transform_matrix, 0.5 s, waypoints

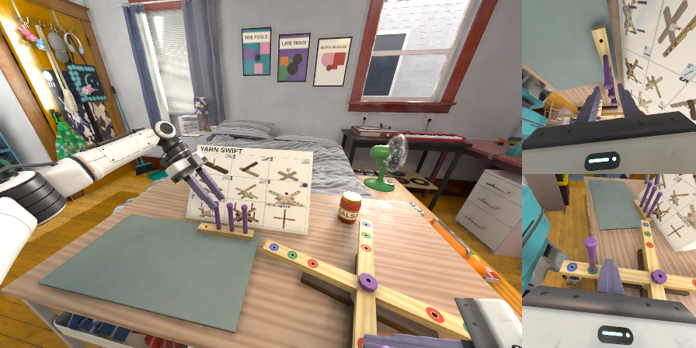R 343 -72 115, 5 77 -64, 100 -7 0, 0. L 528 367 149, 9 -57 -82, 99 16 0, 41. Base. Camera 154 38 475, 82 37 -43, 41 -91 0
right matrix: 0.048 0.998 0.050 0.343 0.638 -0.069 0.767 -0.072 0.768 -0.004 -0.640 0.115; gripper: 0.000
left matrix: -0.133 0.987 0.090 0.528 0.805 0.161 -0.571 0.367 -0.578 -0.003 -0.816 0.149; gripper: 0.041
base: 0.000 0.000 0.000

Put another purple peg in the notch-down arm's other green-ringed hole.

right matrix: 0.047 0.998 0.050 0.343 0.638 -0.069 0.767 -0.072 0.768 -0.004 -0.640 0.115
left matrix: -0.134 0.987 0.091 0.528 0.805 0.162 -0.571 0.368 -0.578 -0.003 -0.816 0.089
